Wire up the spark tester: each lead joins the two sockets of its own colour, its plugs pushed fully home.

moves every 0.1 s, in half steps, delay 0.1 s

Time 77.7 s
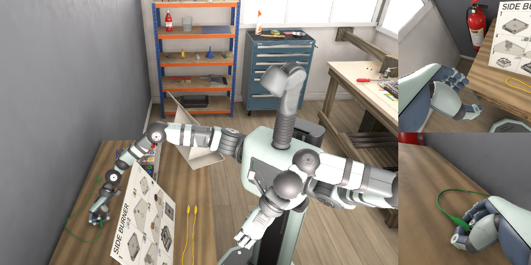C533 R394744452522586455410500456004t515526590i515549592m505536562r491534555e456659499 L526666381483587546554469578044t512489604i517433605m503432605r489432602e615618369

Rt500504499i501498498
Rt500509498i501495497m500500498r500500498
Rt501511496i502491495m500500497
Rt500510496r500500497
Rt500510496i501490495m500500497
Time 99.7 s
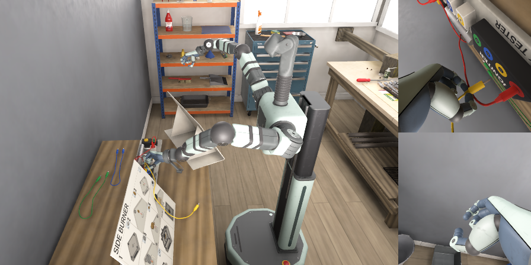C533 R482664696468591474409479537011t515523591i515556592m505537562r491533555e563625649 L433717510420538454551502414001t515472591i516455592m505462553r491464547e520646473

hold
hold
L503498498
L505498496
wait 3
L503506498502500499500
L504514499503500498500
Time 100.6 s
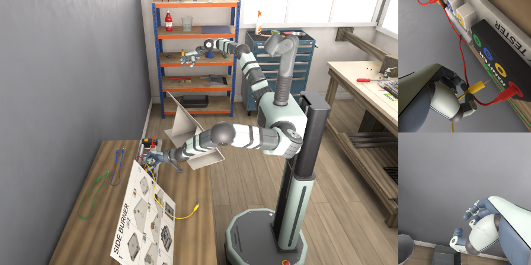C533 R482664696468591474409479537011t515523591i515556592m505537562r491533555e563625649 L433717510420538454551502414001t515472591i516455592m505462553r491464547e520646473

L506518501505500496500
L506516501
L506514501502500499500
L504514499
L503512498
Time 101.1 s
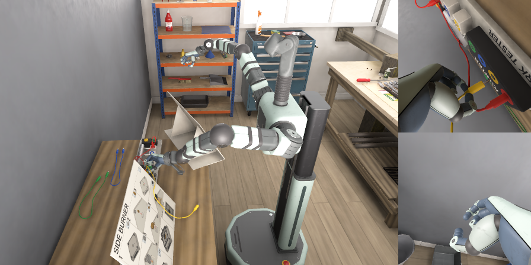C533 R482664696468591474409479537011t515523591i515556592m505537562r491533555e563625649 L434721511421541455551504414001t515472591i516455592m505462553r491464547e520648473

L502508499
L502504499
hold
hold
L502508496
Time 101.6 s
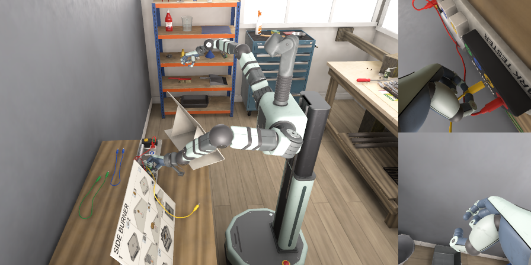C533 R482664697468591474409479537011t515523591i515556592m505537562r491533555e563625649 L434723511421541455551504414001t515472591i516455592m505462553r491464547e519650474

L502516496502500499500e496516498
L504526495500500497500e494522499
L502536493499500496500e494524505
L504540495498502494500e493524508
L505540494497502492500
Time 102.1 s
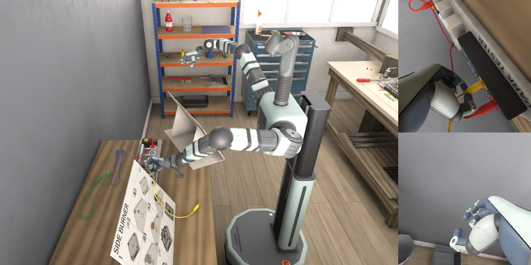C533 R482664697468591474409479537011t515523591i515556592m505537562r491533555e563625649 L433726510421542455551504414000t513471590i516455592m505462553r491464547e518653474

L505540494
L505536494
L506516495499500498500
L506490498500500503500
L506488498501500504500
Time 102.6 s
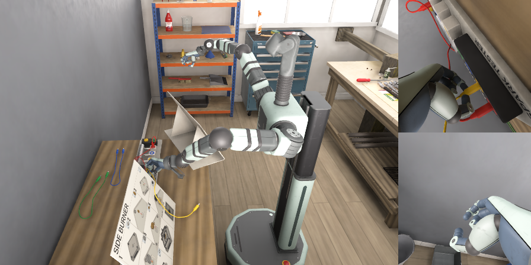C533 R482664697468591474409479537011t515523591i515556592m505537562r491533555e563626649 L434728511422543455551503414000t510471589i516454592m505462553r491464547e518653474

L508490497
hold
hold
hold
L506498501i502512492
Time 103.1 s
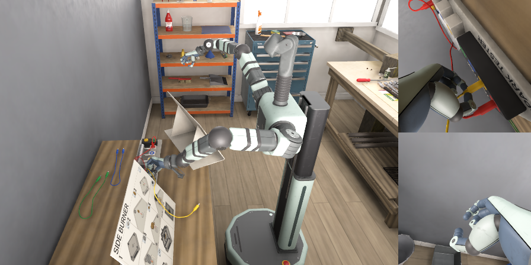C533 R482664696468591474409479537011t515523591i515556592m505537562r491533555e563625649 L434726510421541455551504414000t514470590i516455592m505462553r491464547e518652474

L510496503500500497500t501494496i501505496m500501503r500500503
L520492507509498488500t500502500i499494499m500500506r500501506
L537486513519496481500t500506500i498490500m500501508r500502507
L557480517527492473500t501507500i499491499m500501507r500501506e514484462
L568478512531490465500m500501503
L580484498534490462500t500502500i500498500m500500502
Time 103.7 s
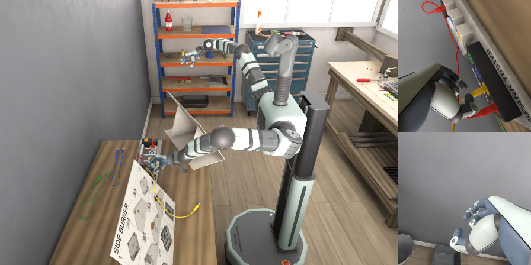C533 R482664697468591474409479537011t515523591i515556592m505537562r491533555e564625649 L441724513429557458555507417007t514475590i515446592m505463561r491466554e521648468

L591490482534490462500
L594496465534492462500
L592500449534492462500
L587504436533490461500e564510405
L578504427533490461500
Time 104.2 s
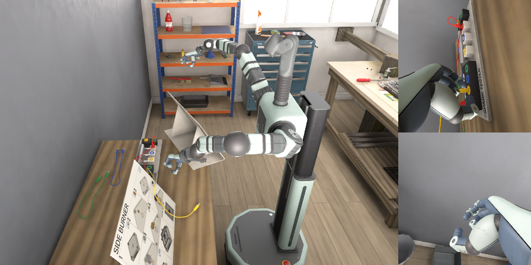C533 R482664696468591474409479537011t515523591i515556592m505537562r491533555e563625649 L465723508458588477565511425010t514477590i515444592m505464562r491466556e532643449

L568506417534490462500
L559508412534490462500
L550508406534492462500
L540508399534492462500
L523510393534490462500
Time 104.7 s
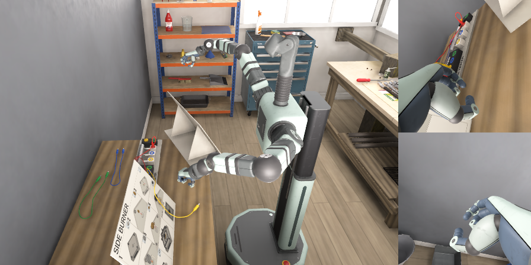C533 R482664696468591474409479537011t515523591i515556592m505537562r491533555e563626649 L484726486493600505576508435010t514477590i515444592m505464562r491466556e555651426

L507514395533490463500
L496526411526494468500
L494534435519496476500
L498538467510498487500
L505532494
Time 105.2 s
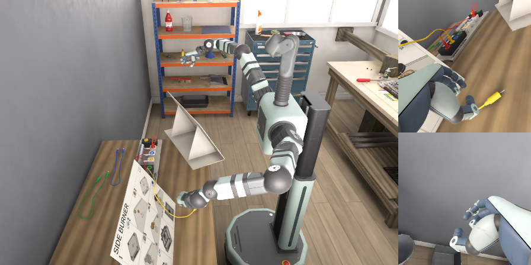C533 R482664696468591474409479537011t515523591i515556592m505537562r491533555e563626649 L487731462522592532582501443010t514477590i515444592m505464562r491466556e559658422

L507518502
hold
hold
hold
hold
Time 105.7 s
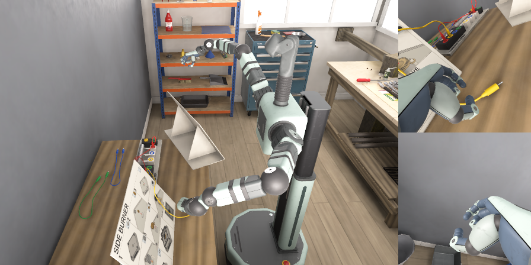C533 R482663696468591474409479537011t515523591i515556592m505537562r491533555e563626649 L487736462523591534582500443010t514477590i515444592m505464562r491466556e558659422

hold
L501498502
hold
hold
hold
L509506506500496500500
